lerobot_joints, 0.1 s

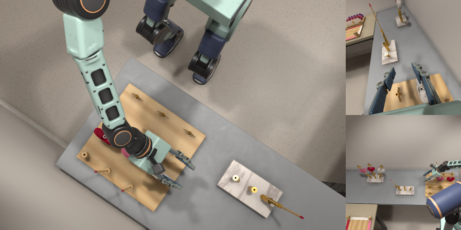R joints 19 59 43 100 20 27 76, 522 301 912, -1 70 -71, 100 1 0, 56. Torso joints 409. Base. Camera 516 261 2158, -10 -6 -99, -57 82 0
{"j1.pos": 19.1, "j2.pos": 59.4, "j3.pos": 42.5, "j4.pos": 99.6, "j5.pos": 20.0, "j6.pos": 26.9, "j7.pos": 76.2, "grip.pos": 41, "t1.pos": 409.3, "forward.pos": 0.0, "left.pos": 0.0, "turn_left.pos": 0.0}

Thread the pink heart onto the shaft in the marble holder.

{"j1.pos": 24.6, "j2.pos": 61.1, "j3.pos": 41.9, "j4.pos": 96.7, "j5.pos": 19.2, "j6.pos": 33.1, "j7.pos": 72.4, "grip.pos": 41, "t1.pos": 409.4, "forward.pos": 0.0, "left.pos": 0.0, "turn_left.pos": 0.0}
